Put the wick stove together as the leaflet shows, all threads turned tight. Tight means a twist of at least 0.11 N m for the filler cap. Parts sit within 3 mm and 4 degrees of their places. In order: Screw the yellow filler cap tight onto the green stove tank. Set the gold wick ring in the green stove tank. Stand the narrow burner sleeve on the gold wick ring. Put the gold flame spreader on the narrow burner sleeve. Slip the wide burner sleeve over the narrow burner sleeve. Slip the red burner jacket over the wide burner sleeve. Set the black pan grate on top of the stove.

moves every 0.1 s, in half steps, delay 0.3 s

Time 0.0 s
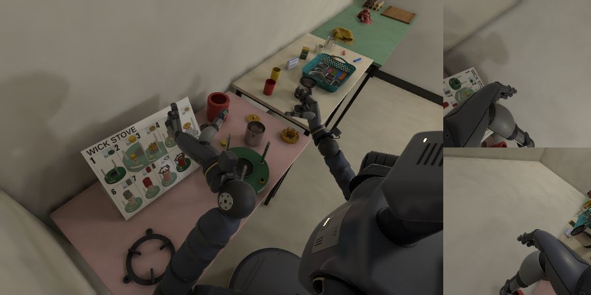C550 R584643433410488542544460581096t515488623i521606624m504606625r487607622l472604602e661701342 L494591353511485598599489487096t515512623i521394624m504394625r487393622l472396602e485663270

hold
R500496500 L500496500
R500488500e500490500 L500490500e500490500
R500478500e500478498 L500478500e500478500
R500468500e500466496 L500468500e500468498
R500460500e500460500 L502458500e500460500
R500450500e503456506 L502450500e498452504
R500446500e505456510 L500446500e497448506
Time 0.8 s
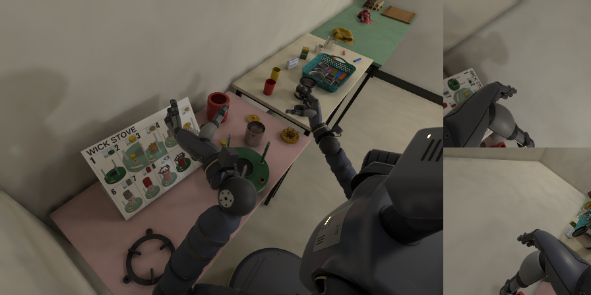C550 R584639433410488542544460581096t515488623i521606624m504606625r487607622l472604602e661699342 L494588353511485598599489487096t515512623i521394624m504394625r487393622l472396602e485661270

R502452500e503456506 L500452500e498454502
R500458500e500458500 L500458500e500458500
R500458498e500458498 L500460498e500460500
R500456498e500458500 L500458498e500458500
R500460500e500460498 L500460500e500460498
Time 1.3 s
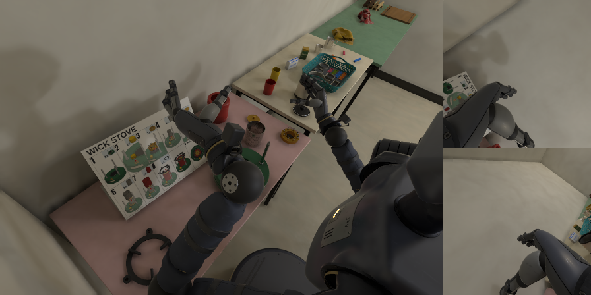C550 R584626433410488542544460581096t515488623i521606624m504606625r487607622l472604602e662687343 L494575353511485598599489487096t515512623i521394624m504394625r487393622l472396602e485648271

R500460500e498460500 L500458500e500460500
R500460500e498460498 L500460500e500462500
R500458500e500458500 L500460500e500460500
R500458500e500458500 L500458500e500458500
R500458500e500458500 L500458500e500458500
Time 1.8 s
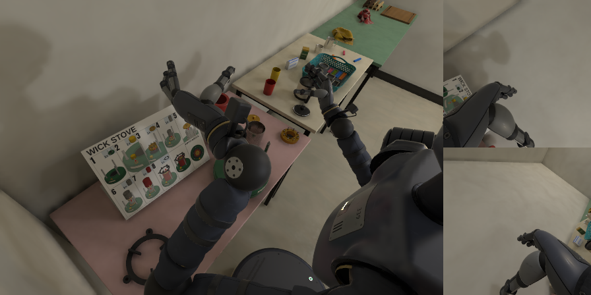C550 R584615433410488542544460581096t515488623i521606624m504606625r487607622l472604602e662676343 L494564353511485598599489487096t515512623i521394624m504394625r487393622l472396602e485637271

R500458500e500458498 L500458500e500458500
R500458500e500458498 L500458500e500458500
R500458500e500458498 L500458498e500458500
R500460500e500458496 L500460498e500460498
R500460500e500458496 L500460500e500460498
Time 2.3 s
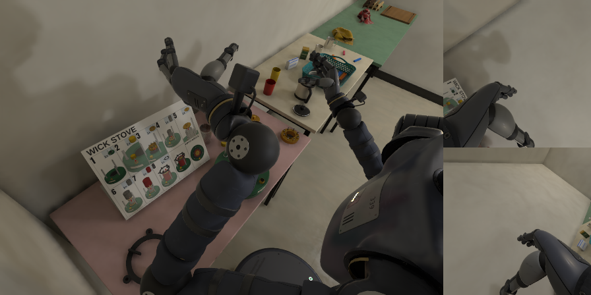C550 R584604433410488542544460581096t515488623i521606624m504606625r487607622l472604602e662665344 L494552353511485598599489487096t515512623i521394624m504394625r487393622l472396602e485626271

R500460500e500458496 L500460500e500460498
R502464500e497460492 L500466500e502464496
R502474500e495466488 L500474500e503474494
R500486500e497480492 L500486500e502484498
hold
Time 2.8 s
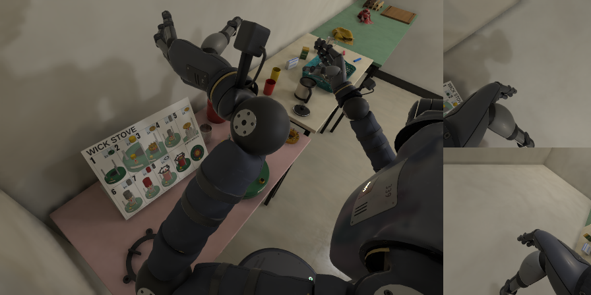C550 R584593433410488542544460581096t515488623i521606624m504606625r487607622l472604602e661653343 L494541353511485598599489487096t515512623i521394624m504394625r487393622l472396602e485615271

hold
hold
hold
hold
L503518510500496504500
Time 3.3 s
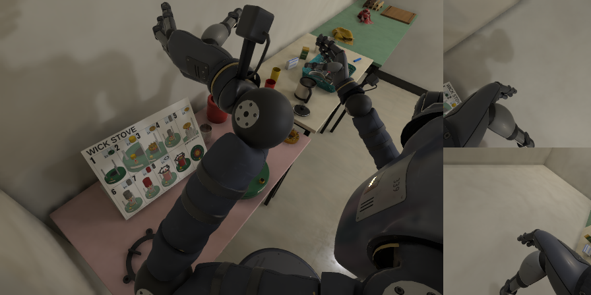C550 R584590433410488542544460581096t515488623i521606624m504606625r487607622l472604602e661649341 L494539353511486598599489487096t515512623i521394624m504394625r487393622l472396602e485611270

L504542526503490506500
R500500500 L504566542503482510500
L505582552501478512500e541560508
L509594549499476512500e545560504
L508598541497476510500e548558502
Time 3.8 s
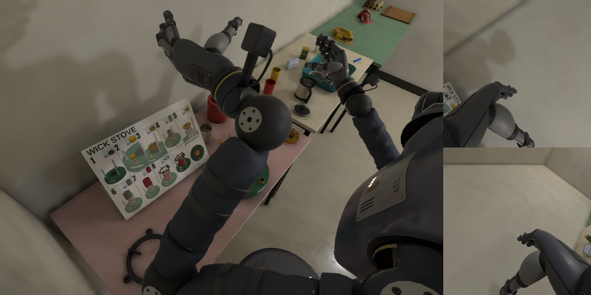C550 R584590433410488542544460581096t515488623i521606624m504606625r487607622l472604602e661649342 L494545357506485599599492492096t515512623i521394624m504394625r487393622l472396602e488615271

L504602526492476505500e548554500
L501602510486474499500e542546494
L497602492481474494500e537540489
L496600480479476488500e535534485
L496598474476476484500e535532485
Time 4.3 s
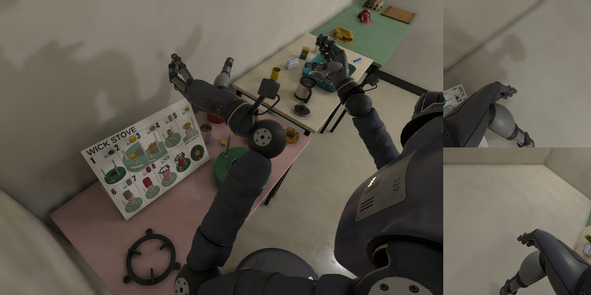C550 R584590433410488542544460581096t515488623i521606624m504606625r487607622l472604602e661649342 L495572367486489598599500514096t515512623i521394624m504394625r487393622l472396602e500630272

L493596470476476484500e533528487
L493594468476476482500e533528487
L495592468476478480500e531524487
L499578462474480482500e525518490
L500560454470480485500e520512494
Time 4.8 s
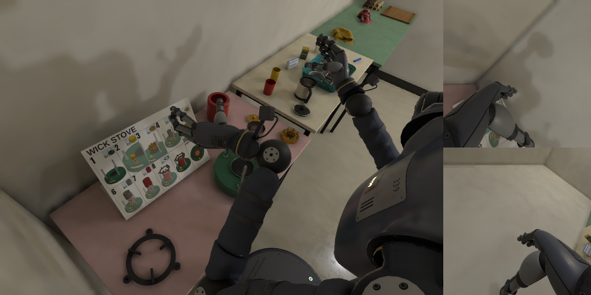C550 R584590433410488542544460581096t515488623i521606624m504606625r487607622l472604602e661649342 L493599361464512592593494537096t515512623i521394624m504394625r487393622l472396602e509640268

L503540447468484485500e512506499
L507528445466488485500e508504501
L509518443467490487500e523514506
L509512443467490489500e566532514
L507508449471490489500e592538522
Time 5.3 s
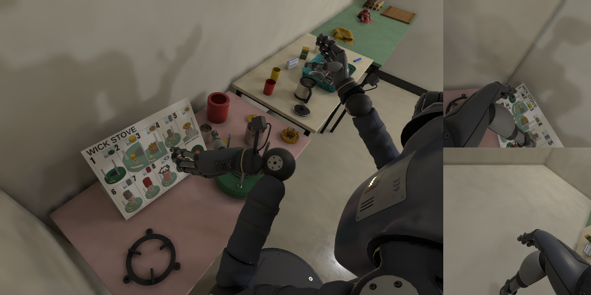C550 R584590433410488542544460581096t515488623i521606624m504606625r487607622l472604602e661649341 L493617348453541578584493554096t515512623i521394624m504394625r487393622l472396602e515644265

L506506459477492490500e588530522
L504504478486496495500e553516513
L499502492
hold
hold
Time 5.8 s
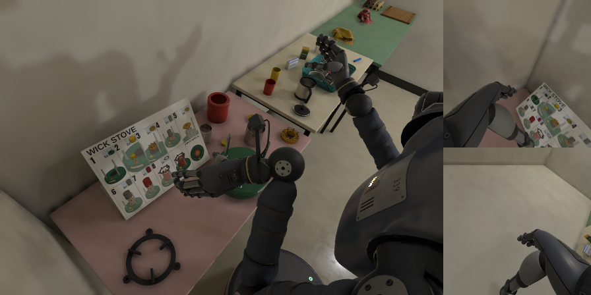C550 R585590433410488542544460581096t515488623i521606624m504606625r487607622l472604602e661649342 L495621335453564561579499561096t515512623i521394624m504394625r487393622l472396602e531651268

B500500501
B498500510
B496500526
R498498498 L500500496 B493500544
B491500557
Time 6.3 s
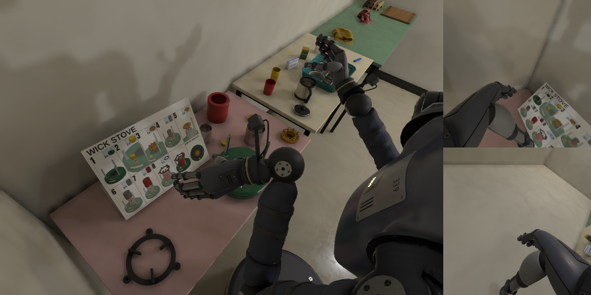C550 R584590433410488542543460581096t515488623i521606624m504606625r487607622l472604602e661649342 L494621334453564560579500562096t515512623i521394624m504394625r487393622l472396602e534652269

R498498496 B490499564
B490499566
R500500500 B490499561
B492500550
B494500535
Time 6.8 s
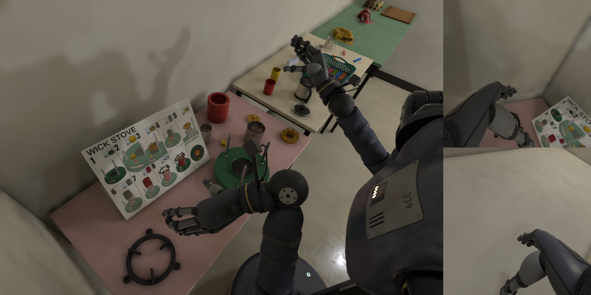C550 R560590424404488525527460587096t515488623i521606624m504606625r487607622l472604602e654649348 L491621310442564550566500575096t515512623i521394624m504394625r487393622l472396602e541652255

B497500518
R502502502
R502502504 L500500504
hold
hold
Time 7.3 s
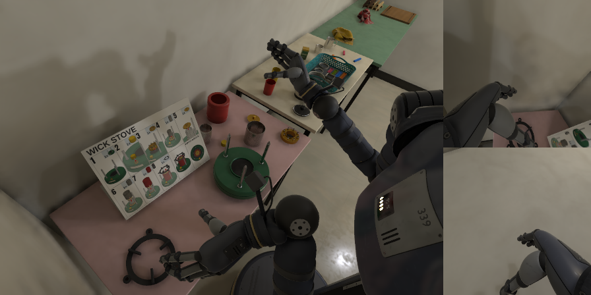C550 R544590414401488511515460590096t515488623i521606624m504606625r487607622l472604602e646649353 L492621292436564542555500584096t515512623i521394624m504394625r487393622l472396602e550652243

hold
hold
hold
Ri501500500r500487501l500497502
Ri502500500m501500500r500460494l502476507
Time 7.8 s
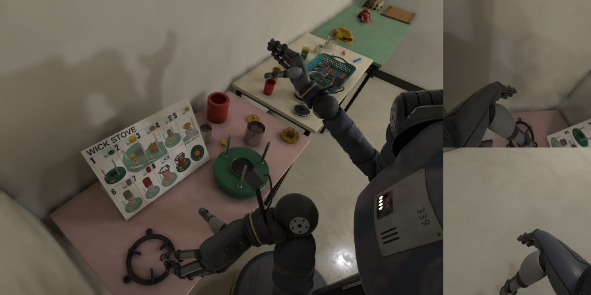C550 R545590415401488511515460590096t515488623i521606624m504606625r487607622l472604602e647649353 L492621293436564542555500584096t515512623i521394624m504394625r487393622l472396602e550652243

Ri502500500m502500500r502440468l506444494
Rm502500500r503451451l507440465
Rr503477455l504464454
Rr501496476l501493468
Rr500500492l500501487
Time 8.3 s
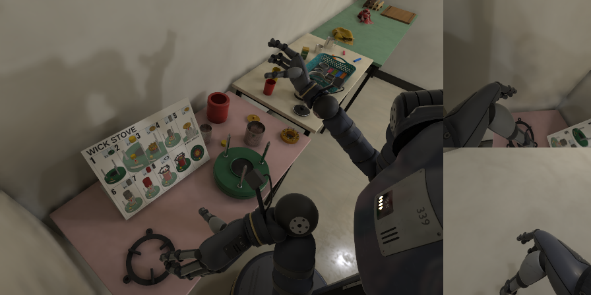C550 R545590415401488511515460590096t515488623i523605624m505606625r488551602l476559604e647649353 L492621293436564542555500584096t515512623i521394624m504394625r487393622l472396602e550652243

Rr500500497
R498500498l501500498
R485500493502496498500l501500498
R469502487503492494500
R450506477507488489500l500500499e483500538
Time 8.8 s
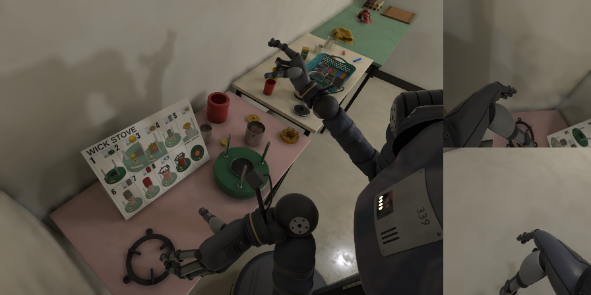C550 R545590415401488511515460590096t515488623i523606624m506606625r490540567l478539561e647649353 L492621293436564542555500584096t515512623i521394624m504394625r487393622l472396602e550652243

R431508466510484483500e474500547
R415512454516478478500e470494563
R406518440522474472500e469488575
R403528427527470467500e466480585
R402538417535468461500e462470594
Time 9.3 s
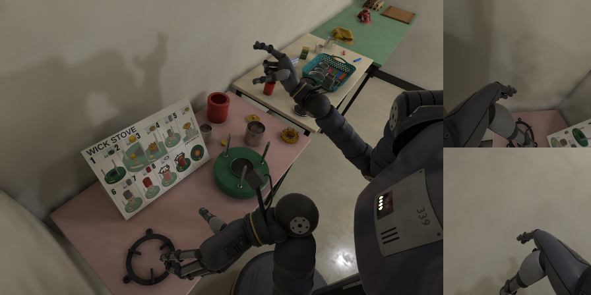C550 R532592408400497500502453588096t515488623i523606624m506606625r490540566l479539560e643649360 L492621293436564542555500584096t515512623i521394624m504394625r487393622l472396602e550652243

R409552410542466456500e459460600
R422570411550462451500e459448604
R438586419556460449500e462434606
R460596435557462447500e463420604
R483602463555464445500e469408597
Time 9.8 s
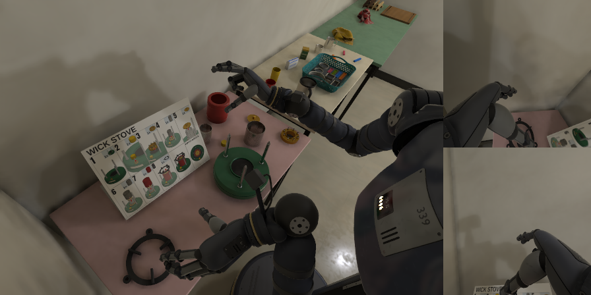C550 R507604386409534477460436565096t515488623i523606624m506606625r490540566l479539560e632643383 L492621293436564542555500584096t515512623i521394624m504394625r487393622l472396602e550652243

R502600496547468445500e476398589
R518588526537476446500
R533574553529484449500
R545558572524492452500e501394552
R552542582518500456500e508396541
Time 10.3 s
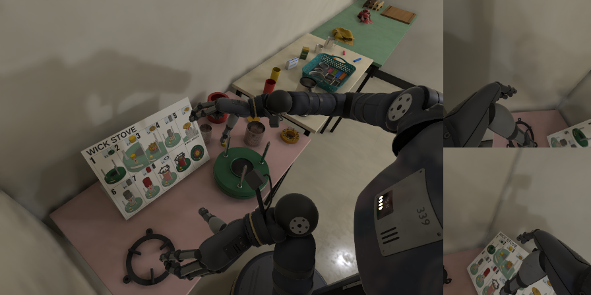C550 R502631376446582481416448515096t515488623i523606624m506606625r490540566l479539560e623623408 L492621293436564542555500584096t515512623i521394624m504394625r487393622l472396602e550652243

R556526585512506461500e515408529
R556516583509508465500e520422518
R553510575507508471500e519438510
R548504562504508478500e523448506
R538500547503508484500e516462503
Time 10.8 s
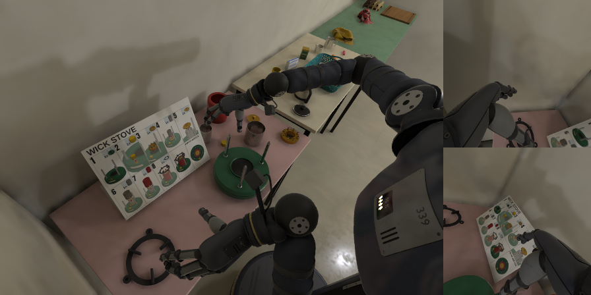C550 R516644397484599496401484506096t515488623i523606624m506606625r490540566l479539560e624596421 L492621293436564542555500584096t515512623i521394624m504394625r487393622l472396602e550652243

R525498532501506490500
R513500515
hold
hold
hold
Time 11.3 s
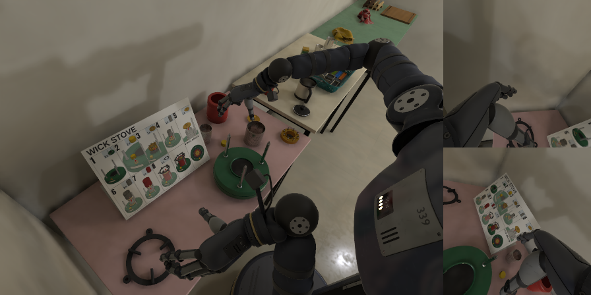C550 R527645411500600500401500512096t515488623i523606624m506606625r490540566l479539560e629583422 L492621293436564542555500584096t515512623i521394624m504394625r487393622l472396602e550652243

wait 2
R499516508502496500500t500502501i500496501m500498500
R497538516502490500500t500510501i500486501m500489500
R496562526500484500500t500511501i500486501m500488500
R495576533498480500500t500513501i501489500m500488500
R493584537500476500500t500512500i501489500m500488500
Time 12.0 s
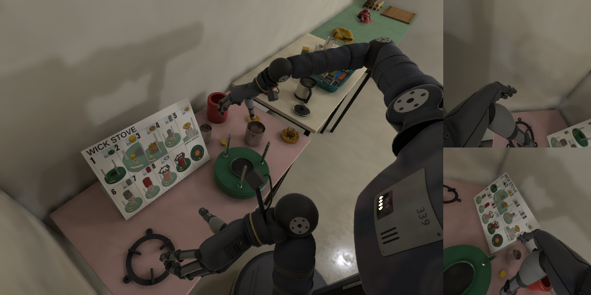C550 R527646411500600500401500511096t515488623i523604625m506606625r490540566l479539560e629583422 L492621293436564542555500584096t515512623i521394624m504394625r487393622l472396602e550652243

R494588539500476500500t500512500i500490500m500488500
R493588537500476500500t500504500i500496500m500495500
R495588537502476500500t500504500i500498500m500495500
R496588539502474500500i500498500m500498500
R494586539502474500500t500513499i499493499m500494499r500501498l500501498
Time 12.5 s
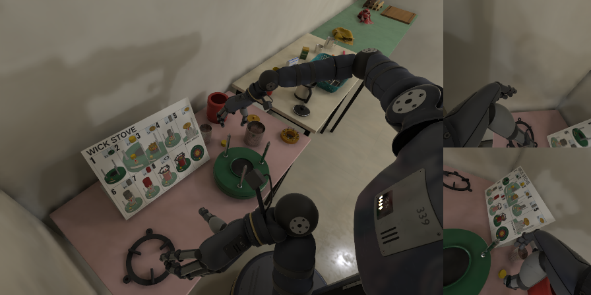C550 R526667420500600499400500492062t515508625i524583626m506586625r490540566l479539560e624593421 L492621293436564542555500584096t515512623i521394624m504394625r487393622l472396602e550652243

R493584537502476502500t500501500i500499500m500499500r500501500l500501500
R495578535502478502500t500499500i500502500
R496560526502482500500r500500501l500500501
R498540518502488500500
R499520510
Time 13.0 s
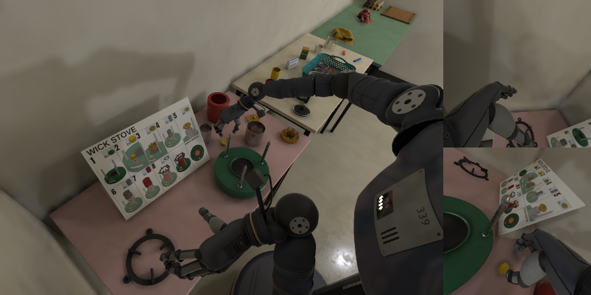C550 R524690430500600499405500470047t515517624i523577625m506580625r490540565l479540559e614610416 L492621293436564542555500584096t515512623i521394624m504394625r487393622l472396602e550652243

hold
hold
hold
hold
hold
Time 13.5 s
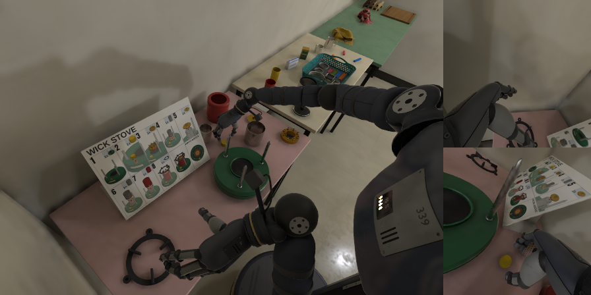C550 R523700434500600500408500461053t515513624i524581625m506581625r490540566l478540560e606618412 L492621293436564542555500584096t515512623i521394624m504394625r487393622l472396602e550652243

hold
R500514496t500506500i500495500m500495500
R499528494
R497538494i500495500m500495500
R498536498t500504500i500495500m500495500
R500534500t500504500i500495500m500495500
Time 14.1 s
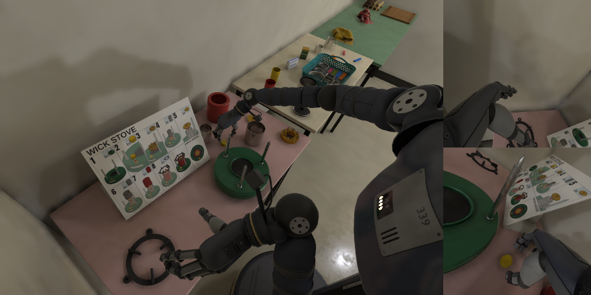C550 R523702434500600500408500461048t515516625i524578625m506578625r490540566l478540560e606618411 L492621293436564542555500584096t515512623i521394624m504394625r487393622l472396602e550652243

R500528500t500504500i500495500m500495500
R500516500t500504500i500495500m500495500
Rt500504500i500495500m500495500
Rt500505500i500495500m500495500
Rt500505500i500495500m500495500
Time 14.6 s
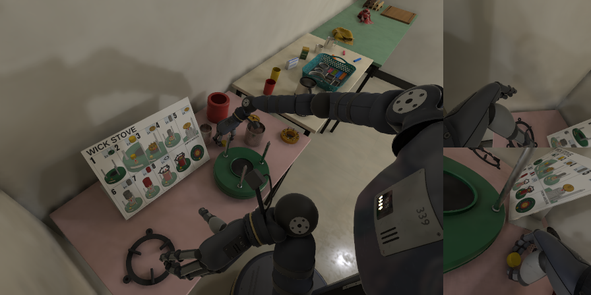C550 R523711433500600500408500461034t515522625i524570625m506570625r490540566l478540560e600623407 L492621293436564542555500584096t515512623i521394624m504394625r487393622l472396602e550652243

Rt500505500i500495500m500495500
Rt500504499i500498499m500498499
Rt501512496i499495498m500496497r500500498l501500498
Rt501520494i499492497m500493496r500500497
Rt501521493i499491497m500491496l501500497
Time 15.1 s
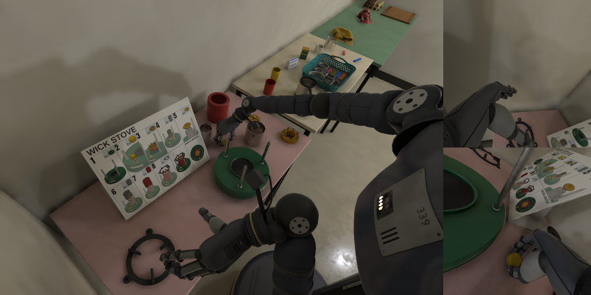C550 R523711433500600500408500462024t515525625i524565626m506565626r490540566l478540560e600624407 L492621293436564542555500584096t515512623i521394624m504394625r487393622l472396602e550652243

Rt501519494i498490497r500500497
Rr500500497l500500498
Rr500500497l500500498
Rr500500497l500500498
hold
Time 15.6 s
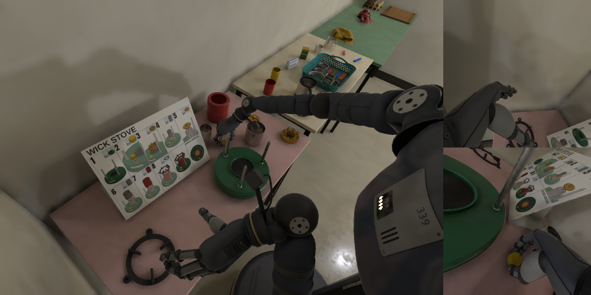C550 R523711433500600500408500461022t515528624i524564625m506565625r490540562l479540556e600624407 L492621293436564542555500584096t515512623i521394624m504394625r487393622l472396602e550652243

R500496500i499490497r500501497l500501498
R500480500
R502462498e524474524
R511448493t502519495r499501499l500501498
R520440482500504500500
R535432469500508500500
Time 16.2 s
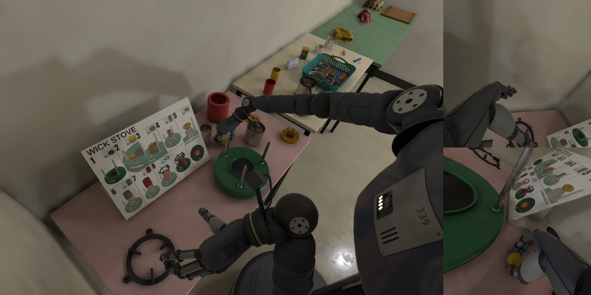C550 R523709433500600500408500461022t515528624i524564625m506565625r491541558l479541553e601623407 L492621293436564542555500584096t515512623i521394624m504394625r487393622l472396602e550652243

R544426458498510500500t502519494r500501499
R550422451498510500500
R547424447498510500500
R545430440498510500500
R540442428498510500500
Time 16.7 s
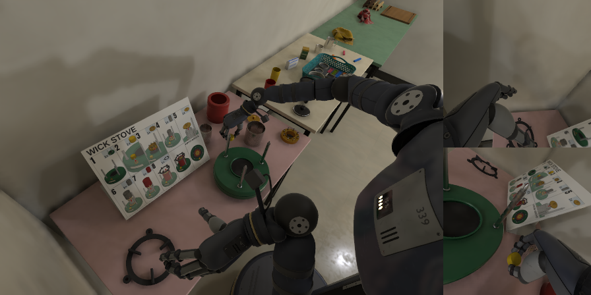C550 R530693428500600501406500466022t515528624i524564625m506565625r490542556l478542551e618609417 L492621293436564542555500584096t515512623i521394624m504394625r487393622l472396602e550652243

R526464415
R513486404498504500500
R509506399498500500500
R513518400498492500500
R528526407498482498500
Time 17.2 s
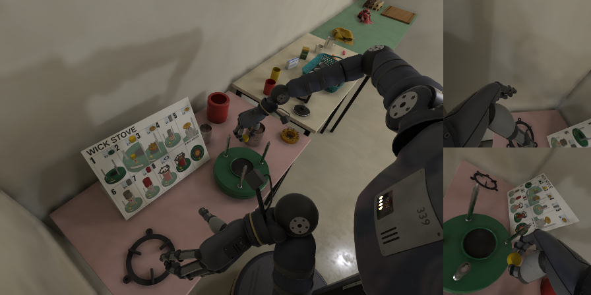C550 R541676410500600501403500474022t515528624i524564625m506565625r490542556l478542551e631587421 L492621293436564542555500584096t515512623i521394624m504394625r487393622l472396602e550652243

R545528418500474498500
R558526428500468500500
R561524438500466500500
R550518453500472500500
R535514469498480500500
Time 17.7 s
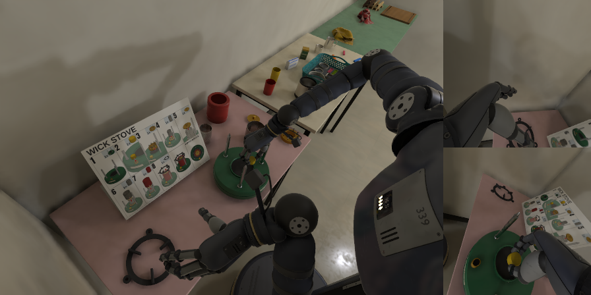C550 R547681385500600500407500463022t515528624i524564625m506565625r490542556l478542551e632591420 L492621293436564542555500584096t515512623i521394624m504394625r487393622l472396602e550652243

R519508484498490500500
R506502495
hold
hold
hold
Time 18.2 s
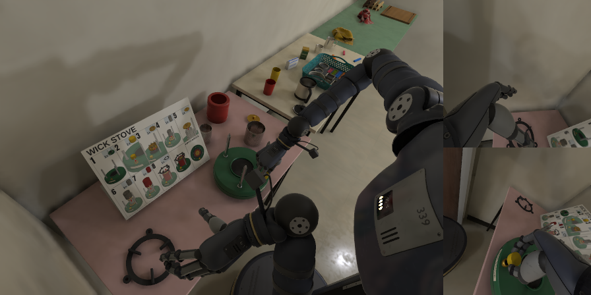C550 R559685374500600499417500444022t515528624i524564625m506565625r490542556l478542551e633590420 L492621293436564542555500584096t515512623i521394624m504394625r487393622l472396602e550652243

R500500500
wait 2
R500512500502500500500
R500524500
R500528498
R498524498
R498518500
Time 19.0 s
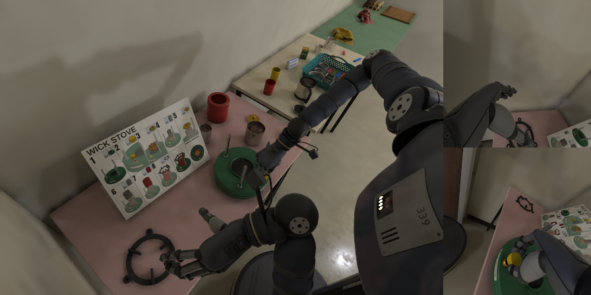C550 R559686374500600500417500444022t515528624i524564625m506565625r490542556l478542551e633590420 L492621293436564542555500584096t515512623i521394624m504394625r487393622l472396602e550652243

R500512500
R500510500
R500510500502504500500
R500506500500520500500t503519494m500491497r500501500
R500502498500536500500
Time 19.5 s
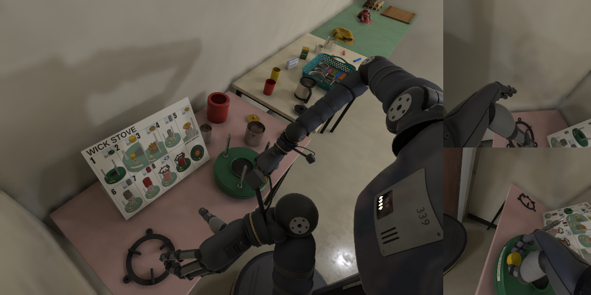C550 R559692374500600500417500444022t515528624i524564625m506565625r490542556l478542551e633595419 L492621293436564542555500584096t515512623i521394624m504394625r487393622l472396602e550652243

R500502498500546500500
R500502500500550500500
R500502498500564500500
R500502498500586500500
R500500500502604502500
